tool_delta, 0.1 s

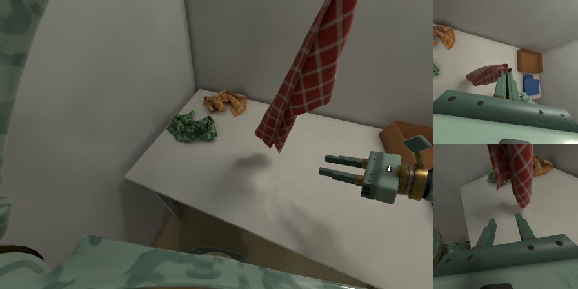R 304 346 201, -64 51 57, 66 0 75, 43. L 184 -58 330, 60 71 36, 77 -39 -52, 2. Base. Head 9 52. Camera 551, 0 78 62, 100 0 0

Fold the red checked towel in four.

R517491525493500504500 L500500500500500500498 B500500500 E500500
